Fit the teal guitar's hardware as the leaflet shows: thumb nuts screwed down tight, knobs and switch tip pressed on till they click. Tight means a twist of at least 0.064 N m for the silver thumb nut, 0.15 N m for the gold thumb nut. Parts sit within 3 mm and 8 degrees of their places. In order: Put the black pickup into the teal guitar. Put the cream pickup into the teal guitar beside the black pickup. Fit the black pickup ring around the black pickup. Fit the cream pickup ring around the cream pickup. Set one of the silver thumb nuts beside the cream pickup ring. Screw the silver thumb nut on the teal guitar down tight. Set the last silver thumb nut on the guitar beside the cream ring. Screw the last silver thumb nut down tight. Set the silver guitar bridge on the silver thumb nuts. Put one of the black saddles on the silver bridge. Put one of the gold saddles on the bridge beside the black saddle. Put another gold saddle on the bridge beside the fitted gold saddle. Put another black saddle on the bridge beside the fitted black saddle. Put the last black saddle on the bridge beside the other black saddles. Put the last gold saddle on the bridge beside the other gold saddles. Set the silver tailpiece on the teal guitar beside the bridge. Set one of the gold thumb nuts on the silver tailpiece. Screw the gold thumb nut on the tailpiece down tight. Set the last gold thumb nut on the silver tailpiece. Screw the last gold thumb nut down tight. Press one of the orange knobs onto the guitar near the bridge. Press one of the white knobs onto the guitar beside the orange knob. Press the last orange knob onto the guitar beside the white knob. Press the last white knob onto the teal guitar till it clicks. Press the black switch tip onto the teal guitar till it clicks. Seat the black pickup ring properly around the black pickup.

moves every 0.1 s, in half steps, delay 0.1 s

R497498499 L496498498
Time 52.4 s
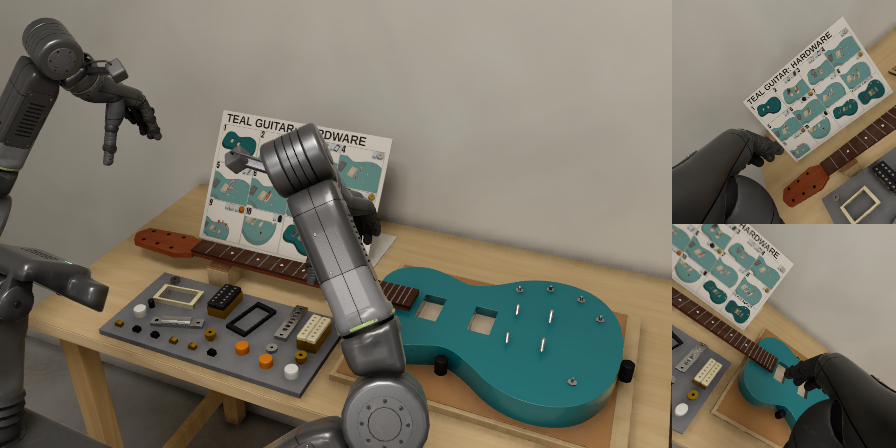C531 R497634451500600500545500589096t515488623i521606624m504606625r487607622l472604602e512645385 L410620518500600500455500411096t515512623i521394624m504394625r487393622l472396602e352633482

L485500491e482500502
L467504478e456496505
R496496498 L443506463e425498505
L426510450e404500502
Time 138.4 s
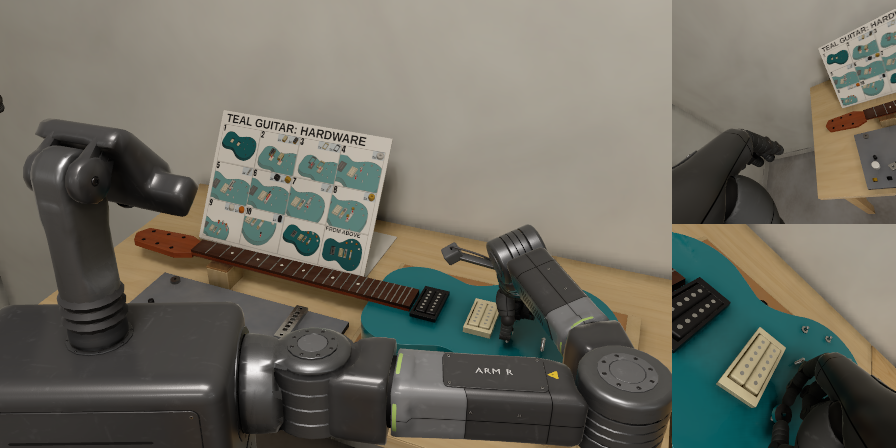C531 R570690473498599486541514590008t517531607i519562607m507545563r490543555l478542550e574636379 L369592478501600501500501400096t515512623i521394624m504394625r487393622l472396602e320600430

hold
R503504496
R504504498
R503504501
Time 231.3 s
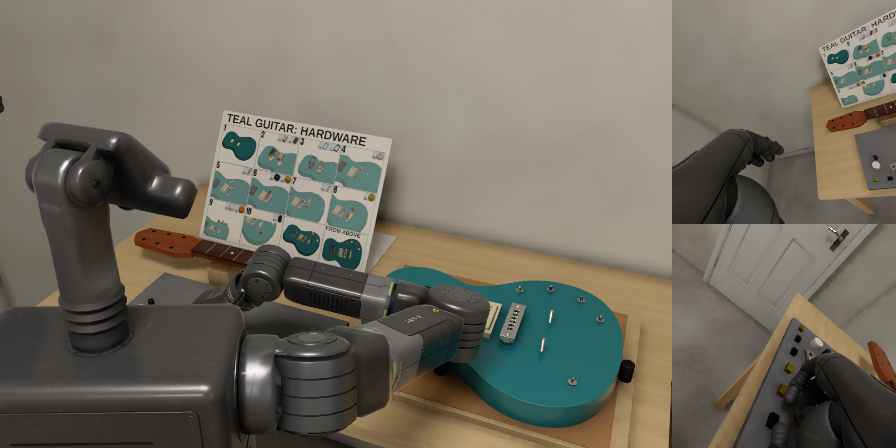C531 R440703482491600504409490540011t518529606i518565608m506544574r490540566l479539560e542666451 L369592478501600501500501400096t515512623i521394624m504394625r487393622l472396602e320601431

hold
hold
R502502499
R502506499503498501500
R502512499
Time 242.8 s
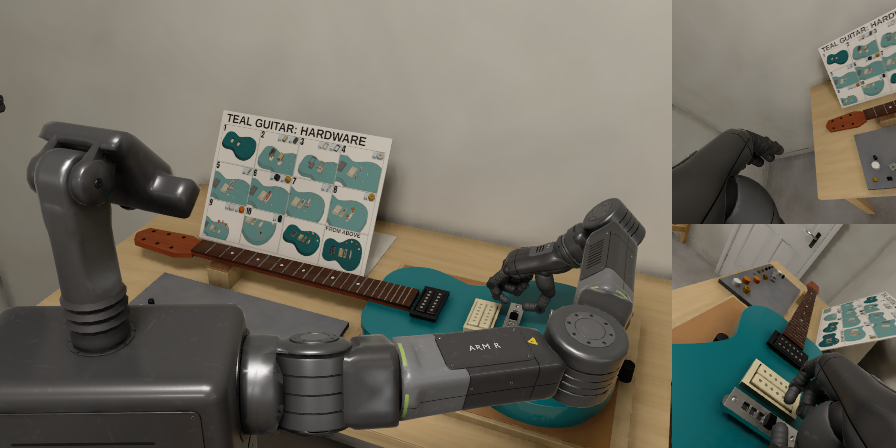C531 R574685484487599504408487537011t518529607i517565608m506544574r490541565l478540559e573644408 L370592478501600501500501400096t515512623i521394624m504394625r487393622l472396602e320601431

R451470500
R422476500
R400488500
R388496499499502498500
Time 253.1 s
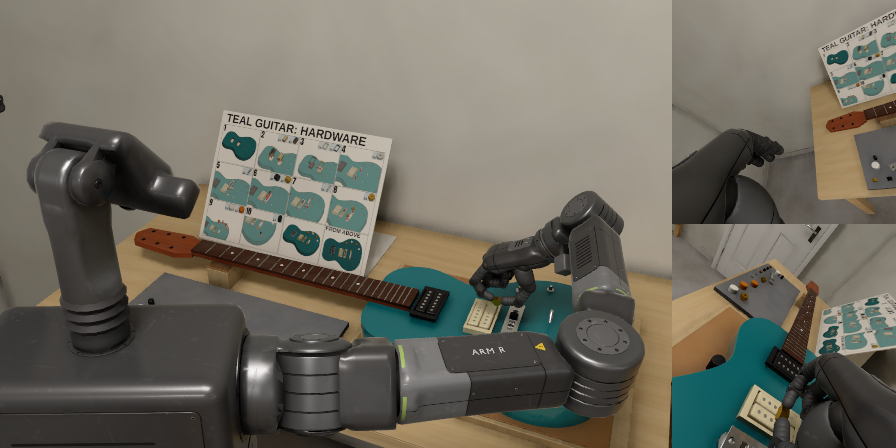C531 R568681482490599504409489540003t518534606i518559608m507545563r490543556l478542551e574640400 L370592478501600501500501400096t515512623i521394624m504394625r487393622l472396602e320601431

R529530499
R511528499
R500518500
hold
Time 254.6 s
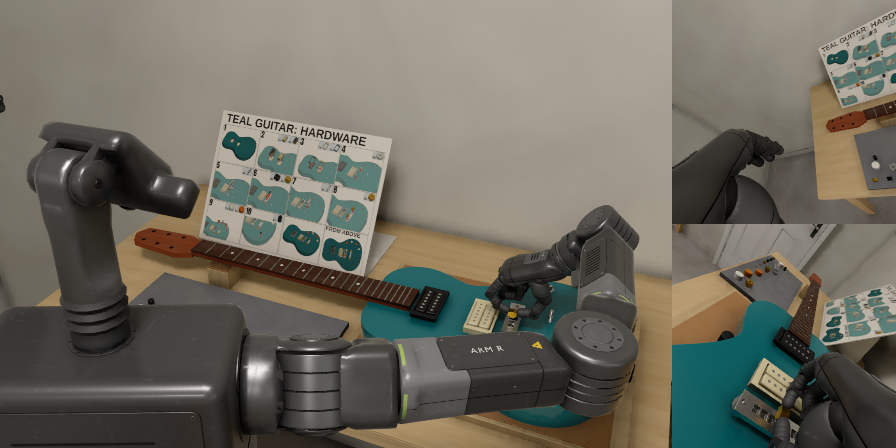C531 R573688482491599505409489541003t518534606i518559608m507545563r490543556l478542551e574642402 L370592478501600501500501400096t515512623i521394624m504394625r487393622l472396602e320601431

R498504496
R498504501
R499502503
R498502501
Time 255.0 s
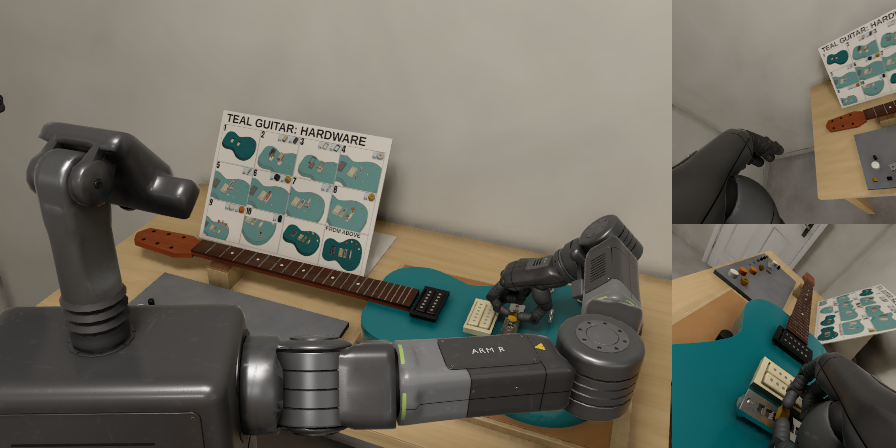C531 R573689481489599508411487543003t518534606i518559608m507545563r490543556l478542551e574641399 L370592478501600501500501400096t515512623i521394624m504394625r487393622l472396602e320601431

R497502499
R497504499
R497504499
hold
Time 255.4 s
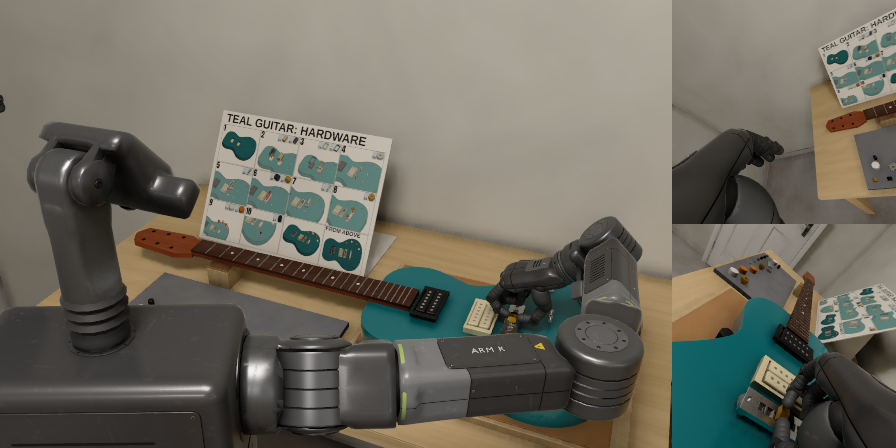C531 R573690481489599508411487543003t518534606i518559608m507545563r490543556l478542551e574641400 L370592478501600501500501400096t515512623i521394624m504394625r487393622l472396602e320601431

hold
hold
R499500498
Rt500503499i501495498
R498500501t500501499i500498499
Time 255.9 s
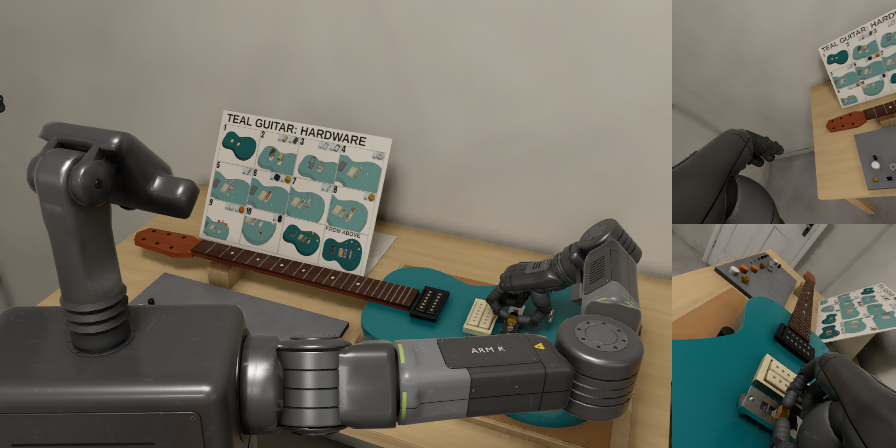C531 R573691481489599508411487543003t518534606i518559608m507545563r490543556l478542551e574641400 L370592478501600501500501400096t515512623i521394624m504394625r487393622l472396602e320601431

Rt500499500i500501500
Rt500498500
Rt500497501i500502500
Rt500497500i500503500
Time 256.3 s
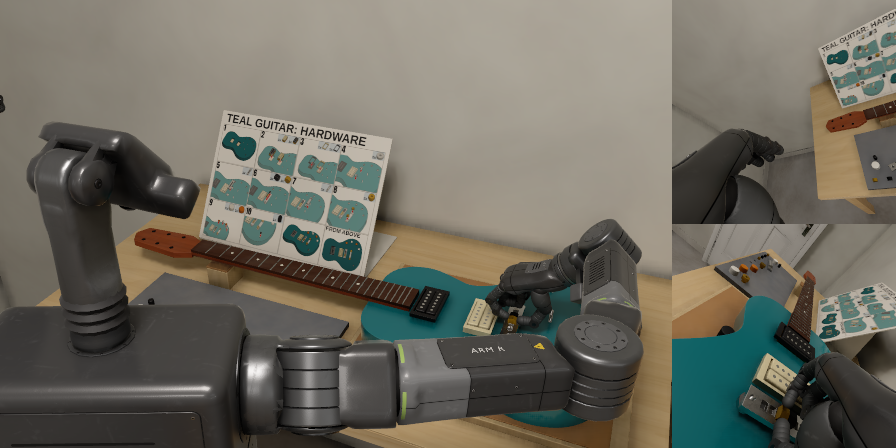C531 R573691482489599508411487543005t518532606i518560608m507545563r490543556l478542551e574641400 L370592478501600501500501400096t515512623i521394624m504394625r487393622l472396602e320601431

Rt500497500i499504500
Rm500500501
Ri500502500m500499505r500497503l500499501
Ri500501500m500498507r500498506l501498505
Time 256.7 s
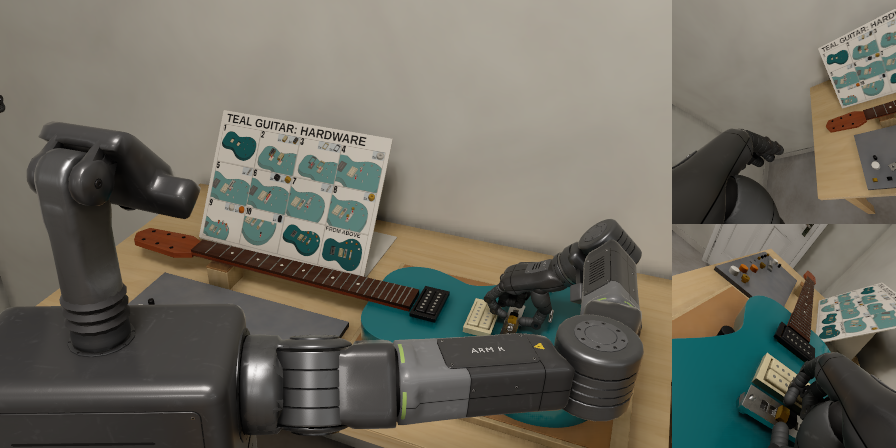C531 R573691482489599508411487543010t518529606i518564608m507545563r490542556l478542551e574641400 L370592478501600501500501400096t515512623i521394624m504394625r487393622l472396602e320601431

Ri500501500m500498507r500499505l500498504
R497494499m500500506r500500503l501499506
R497488499m500501504r500500502l501499504
R499482498r500500502l501499504
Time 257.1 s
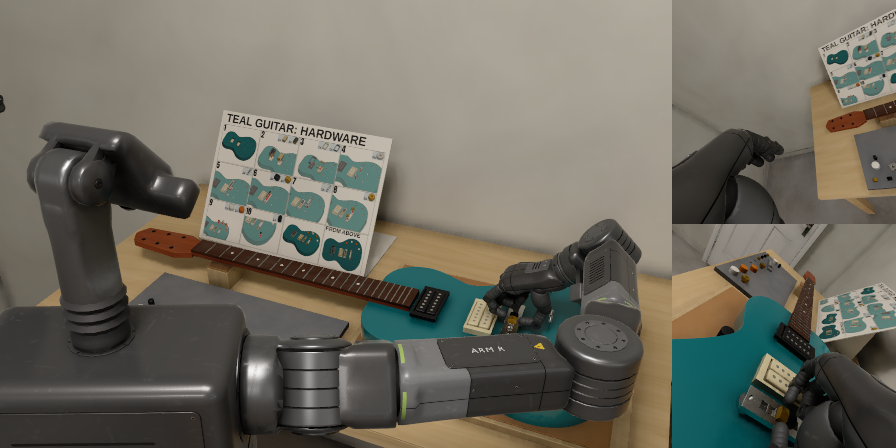C531 R573690482489599508411487543010t518529606i518565608m507543572r490540561l478540557e574641400 L370592478501600501500501400096t515512623i521394624m504394625r487393622l472396602e320601431

R499478498m500500502r500500502l500500502
R497474499r500500502l500500501
R497472499r500500502
R497480499r500500502
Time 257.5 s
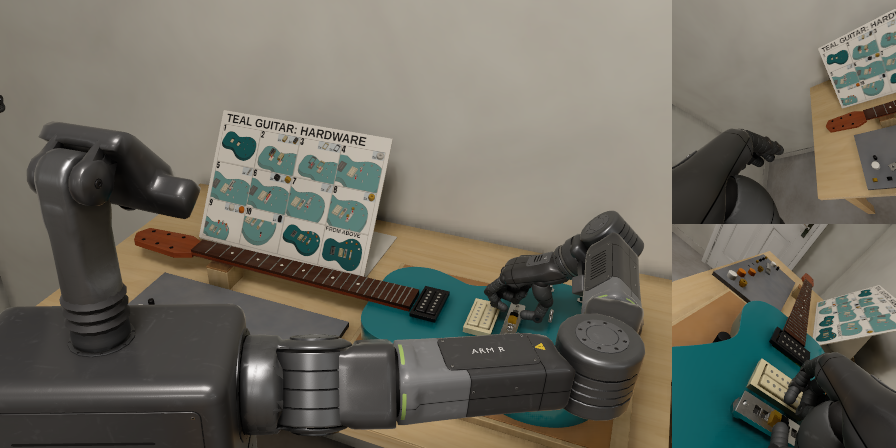C531 R573686481489599508411487543010t518529606i518565608m507543574r490540564l478539559e574641399 L370592478501600501500501400096t515512623i521394624m504394625r487393622l472396602e320601431

hold
hold
hold
R485484501
R466470503
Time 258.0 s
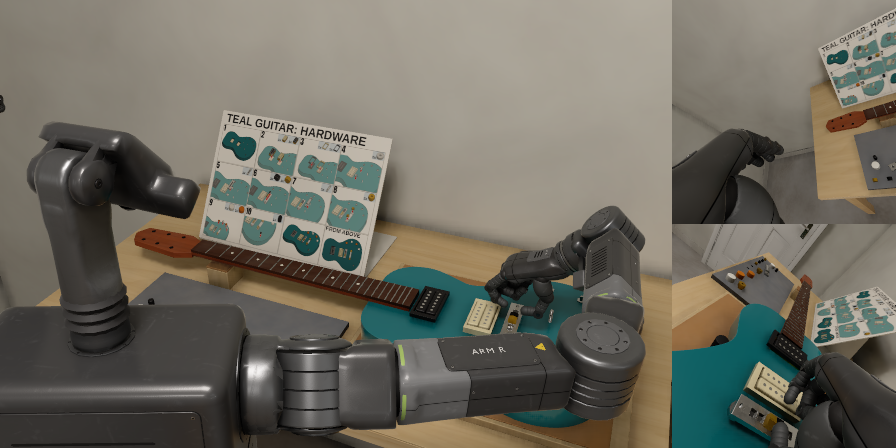C531 R573685481489599508411487543010t518529606i518565608m507543574r490540566l479539559e574640399 L370592478501600501500501400096t515512623i521394624m504394625r487393622l472396602e320601431

R437470504
R411482504
R394494505500498500500
R389498505
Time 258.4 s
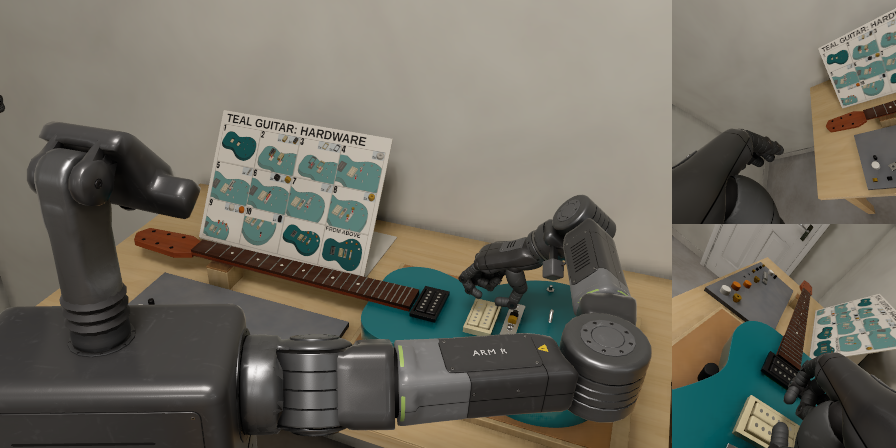C531 R559680482490599508411487543010t518529606i518565608m507543574r490540566l479539559e574638397 L369592478501600501500501400096t515512623i521394624m504394625r487393622l472396602e320601431

R387498506500498500500
R387496506
R385498507
R385498505500500500500
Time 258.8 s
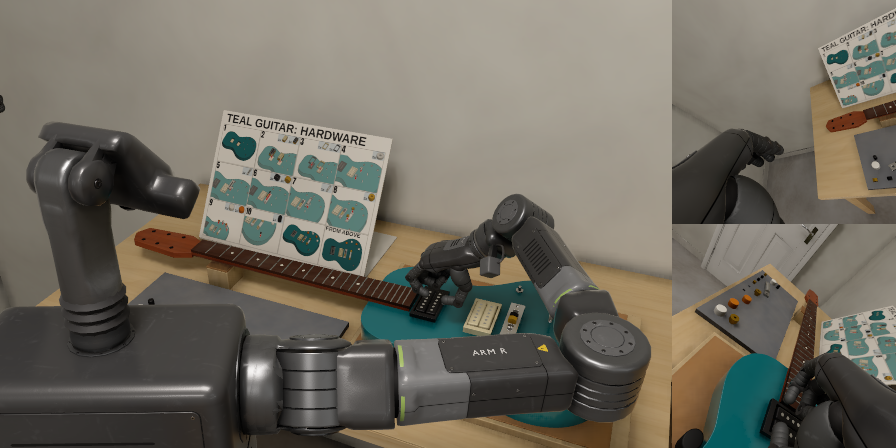C531 R537680484490599507410488542010t518529606i518565608m507543574r490540566l479539559e574638397 L369592478501600501500501400096t515512623i521394624m504394625r487393622l472396602e320601431

R386498504
R387498506498498501500e496518542
R388498508
R388496508
